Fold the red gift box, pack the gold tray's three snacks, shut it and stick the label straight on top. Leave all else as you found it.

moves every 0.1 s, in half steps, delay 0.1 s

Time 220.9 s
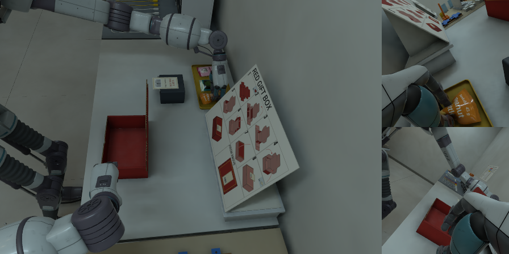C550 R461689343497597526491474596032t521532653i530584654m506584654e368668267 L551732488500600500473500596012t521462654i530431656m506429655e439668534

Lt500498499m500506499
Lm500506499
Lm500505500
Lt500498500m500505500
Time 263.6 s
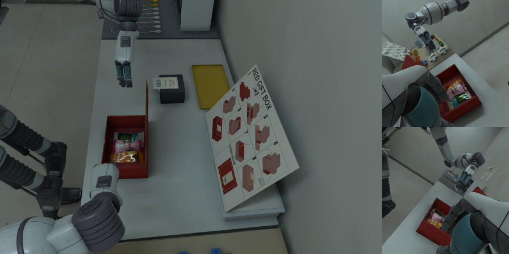C550 R461689343497597526491474596032t521532653i530584654m506584654e368668267 L457682456500600500491500600050t521477654i530407655m506407655e402661573

B488496500
B475491500
B463487500
B453483500
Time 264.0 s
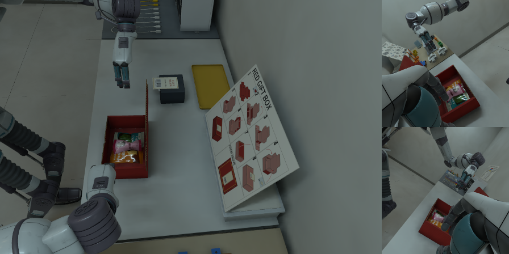C550 R455690340497597525491474596032t521532653i530584654m506584654e359667262 L452683454500600500490500600050t521477654i530407655m506407655e393662569

B446481500
B443480499
B443480499
B446481500
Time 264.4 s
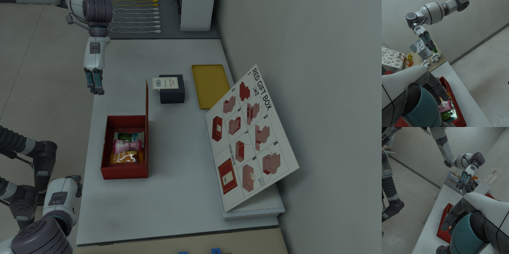C550 R434689329497597526491474596032t521532653i530584654m506584654e341668253 L431682443500600500491500600050t521477654i530407655m506407655e376662560

B452483500
B460486500
B471490500
B483494500
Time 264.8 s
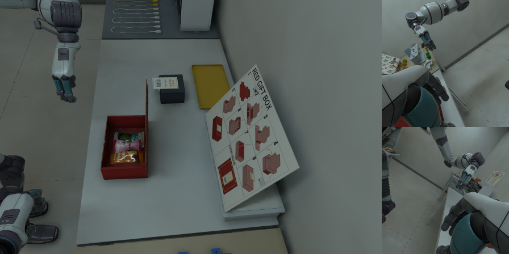C550 R412689318498597526491474596032t521532653i530584654m506584654e318668242 L408682431501600500491500600050t521477654i530407655m506407655e353661548

hold
hold
hold
hold
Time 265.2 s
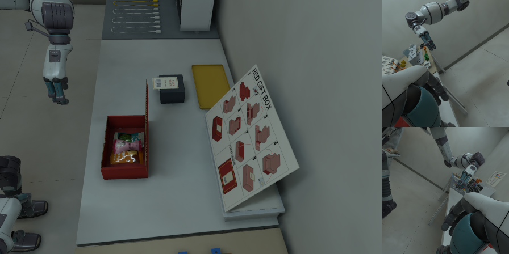C550 R410689317498597526491474596032t521532653i530584654m506584654e317668241 L407682430501600500491500600050t521477654i530407655m506407655e351661547

hold
hold
hold
hold
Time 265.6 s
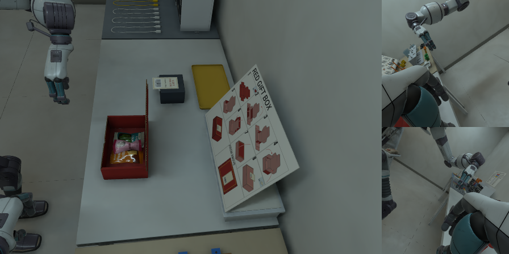C550 R410689317498597526491474596032t521532653i530584654m506584654e317668241 L407682430500600500491500600050t521477654i530407655m506407655e352661548

R526490528497498500500 L535492506500504500500t500498500i500502500m500502500
R549480556493496499500e582450482 L567480512500506500500t500495500i500506500m500505500
R556478557493496499500e587438482 L577478513499506501500t500494500i500506500m500505500
R549484547496496499500 L567484512500506500500t500495500i500506500m500506500
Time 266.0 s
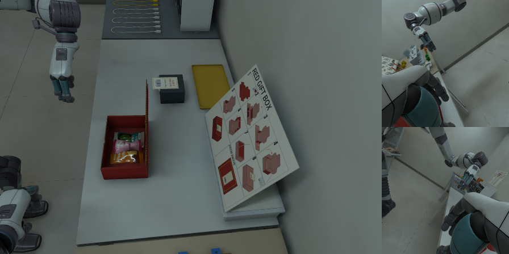C550 R416687324497598522489478597032t521532653i530584654m506584654e330659238 L416679432500600500494500600043t521474654i530411655m506410655e358661544

R540482545497496497500 L555484509500506500500t500499500i500501500m500501500
R538482545496496496500e567534531 L552482506500504500500t501492498i500507499m500503499
R543480550494496497500e576558548 L561480509501504499500t500498500i500502500m500502500
R550480557496496499500e584550551 L570482512501506499500t500496499i500504499m500502499
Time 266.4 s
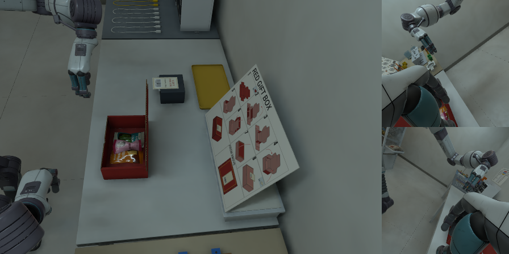C550 R426683334498598518486482597032t521532653i530584654m506584654e346664245 L429676434500600500498500600032t522468653i530417655m506414654e365659540

R556480560493496499500e590532551 L577482513500508500500t499502500i500498500m500501500
R561478564491496497500 L581478514500510500500t500501500
R562472568491494497500 L585476516501514499500
R563472572491494497500 L588480518501524499500
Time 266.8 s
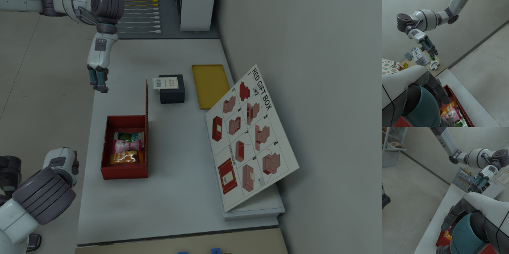C550 R436679346498599513483487598032t521532653i530584654m506584654e362669254 L443672437499600500504500600032t521468653i530416654m506415654e373657535

R566472575493494496500 L587484520500538500500
R571474577493494496500 L572494517500548500500
R572474575491490497500 L555502515501556499500e558466442
R572474572491482497500 L538508515503558497500e550448457
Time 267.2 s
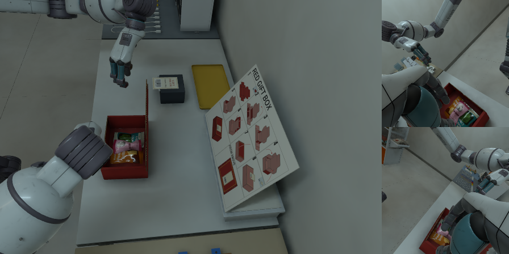C550 R451673362498600507478493597032t521532653i530584654m506584654e385670271 L461669441499600499530501595033t522469653i530416654m506415654e387652522

R569478564493470496500e592464586 L529508514501558499500e546426470
R560490544496456496500e580438561 L526510514501560499500e543416472
R553500523497444497500e567416537 L526510514501560499500e543414467
R544504503500440497500e557410524 L527510512501558499500e540416461
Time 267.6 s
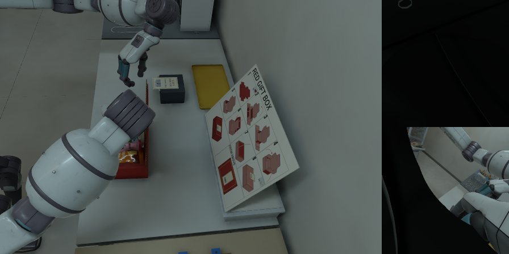C550 R466669375499600501456499590032t521532653i530584654m506584654e405662289 L469671444499600499569501572033t522469653i530416654m506415654e398638514

R534508494501440499500e546414522 L527510512501558499500e536420454
R530512490501440499500e540418525 L526510514503558500500e534424450
R530510492500440497500e540418530 L523506511501550499500e529432453
R530512492499440499500e539422538 L513506507501528499500e515464473
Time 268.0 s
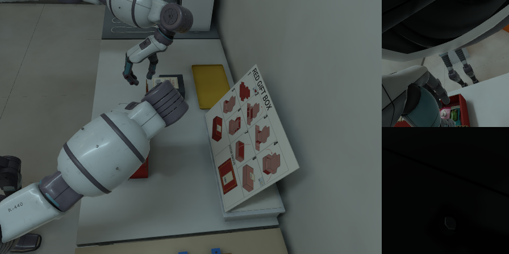C550 R474670375499600501420499560032t521532653i530584654m506584654e416643295 L475673447499600499593501535033t522469653i530416654m506415654e406620505

R530508492499440499500e536422543
R528510494499438499500e532418545
R527508495499446499500e526418542
R515504495499470499500e513448524
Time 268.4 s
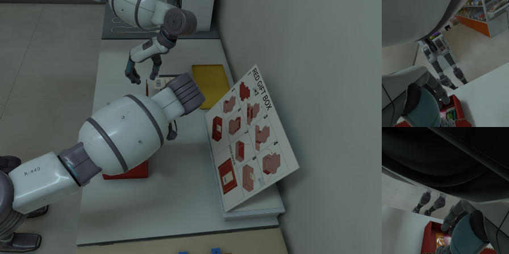C550 R481673373499600500401499512032t521532653i530584654m506584654e425621306 L476674448500600500597500524033t522469653i530416654m506415654e408616501

hold
hold
hold
R496536499500506500500e498490493 L497536497500504500500e501492496
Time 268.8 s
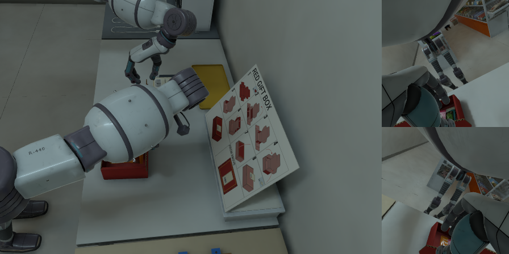C550 R483674372500600500400500504032t521532653i530584654m506584654e425619307 L476674448500600500597500524033t522469653i530416654m506415654e408616501

R493570499500510500500e498484490 L494572497500506500500e504486490
R494574497e499500496 L496576499e506502491
R499556499e500514500 L501556499500502500500e503514494
R500532500 L500530500
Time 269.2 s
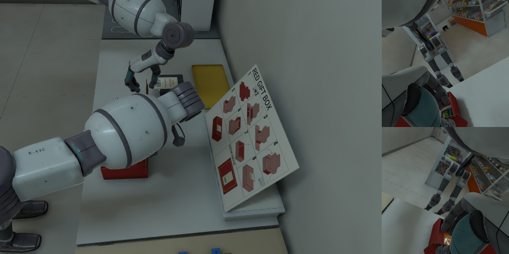C550 R482686372500600500400500509032t521532653i530584654m506584654e425619306 L475687447500600500598500521033t522469653i530416654m506415654e409616499

hold
L500496500
hold
hold
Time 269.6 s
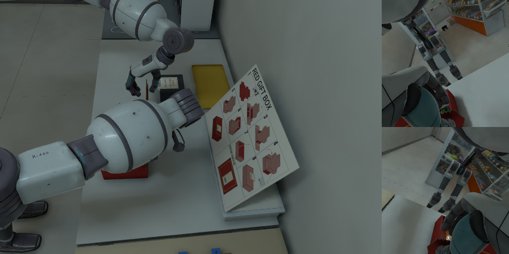C550 R482689372500600500400500509032t521532653i530584654m506584654e425620306 L475689447500600500598500521033t522469653i530416654m506415654e409616499

hold
hold
R501500501 L501500499
R500500500
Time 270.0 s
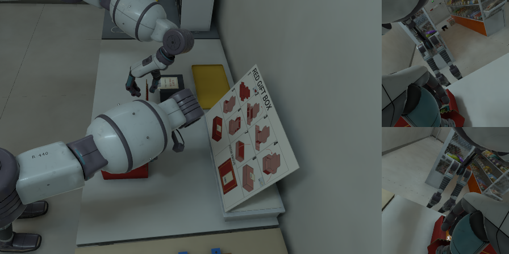C550 R482689372500600500400500509032t521532653i530584654m506584654e425620306 L476689447500600500598500521033t522469653i530416654m506415654e409616499

L500500500
hold
hold
Rt500504500i500497500m500497500 Lt500497500i500503500m500503500
Rt500505500i500496500m500496500 Lt500496500i500504500m500504500
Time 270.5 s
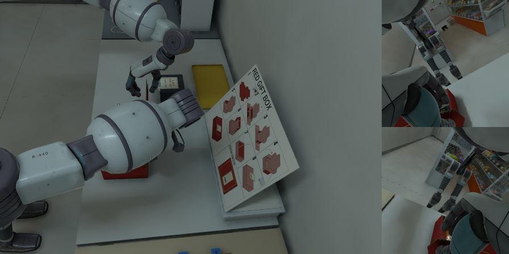C550 R482689372500600500400500509031t521532653i530584654m506584654e425620306 L476689447500600500598500521032t522468653i530416654m506416654e409617499

Ri500495500m500496500 Li500504500m500504500
Rt500504500i500495500m500496500 Lt500497500i500504500m500504500
Rt500504500i500495500m500496500 Lt500497500i500504500m500504500
Rt500504500i500495500m500496500 Lt500497500i500504500m500504500
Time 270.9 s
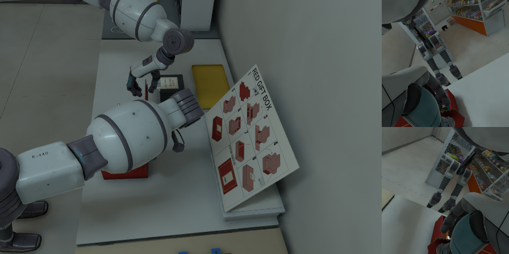C550 R482689372500600500400500509020t521538653i530577655m506578654e425620306 L476689447500600500598500521022t522464653i530422654m506421654e409617499

Rt500504500i500495500m500496500 Lt499497500i500505500m500505500
Rt500498500i500495500m500496500 Lt499497500i500505500m500504500
Ri500495500m500495500 Lt500497500i500505500m500505500
Ri500495500m500495500 Lt500496500i500505500m500505500
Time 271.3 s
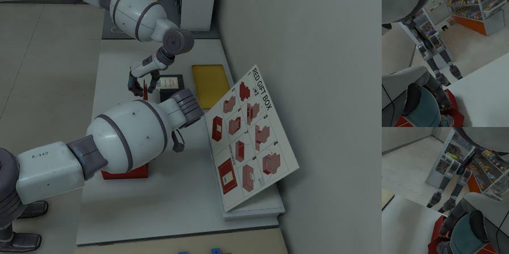C550 R482689372500600500400500509014t521539653i530572655m506574654e425620306 L476689447500600500598500521014t521461653i530427655m506426654e409617499

Rt500499500i500495500m500495500 Li500505500m500505500
Ri500495500m500495500 Lt500496500i500505500m500505500
Ri500496500m500495500 Lt500496500i500505500m500505500
Rt500503500i500498500m500500499 Lt500496500i500504500m500504500
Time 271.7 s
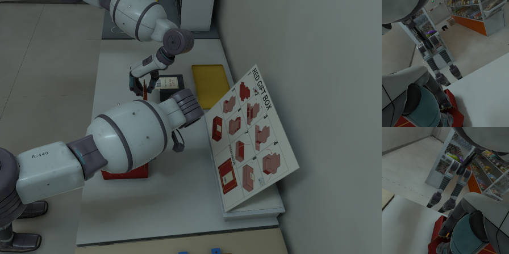C550 R482689372500600500400500509010t521537653i530566655m506568654e425620306 L476689447500600500598500521004t522457653i530433655m506432654e409617499

Rt501508498i500496498m500499499 Lt500498499i500502499m500500499
Rt500504500i500499500m500498500 Lt500494498i500503498m500501498
Rt500501500m500500501 Lt501489496i500506497m500503498
Rt500503500i500498500m500501500 Lm500504498
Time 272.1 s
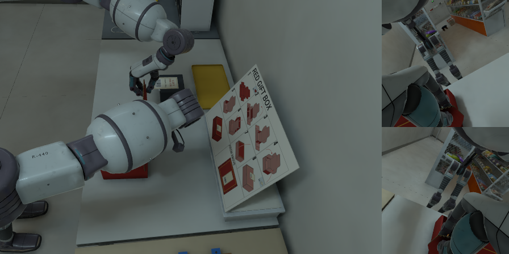C550 R482689372500600500400500509004t522541653i530564655m506566654e425620306 L476690447500600500598500521000t521454652i530436654m506433654e409617499

Rt501509498i500494498m500499499 Lt501490497i499506498m500505498
Rt501512496i500492496m500498498
R496500501500512500500t501510497 L496500499500488500500
R489500503500534500500t501511497i499492497m500496498 L487500496500466500500t501490497
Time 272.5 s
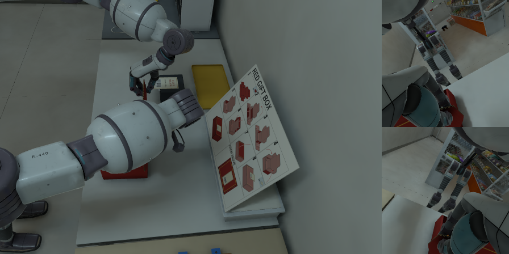C550 R481689372500600500401500512000t522544652i530562654m506566653e425620305 L475690447500600500597500524000t521454652i529436654m505433654e408617500

R485498505500548500500e481504456 L483500495500450500500e478504548
R483498506500552500500e478500451 L483498492500446500500e473502554
R483498509500552500500e476502449 L483498489499446499500e471504556
R485500510503552500500e474506447 L484502488497446500500e467506557
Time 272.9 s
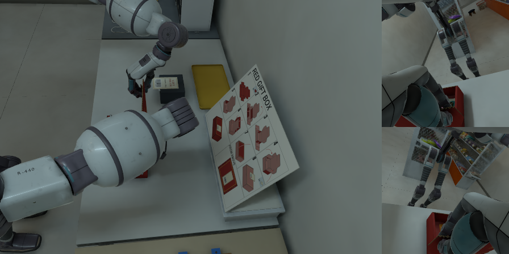C550 R478689373500600498412501548000t521543653i529560654m505566654e420621295 L472690445500600501581499559000t521455653i529437654m505434654e403618511

R486498512503552500500e472504448 L488498486497446500500e467502554
R485500513503550500500e471502450 L487500485497446500500e466502553
R486500514503550500500e469500451 L488500483499446499500e464500552
R489500514503552500500e471500452 L490500485499446499500e466498550
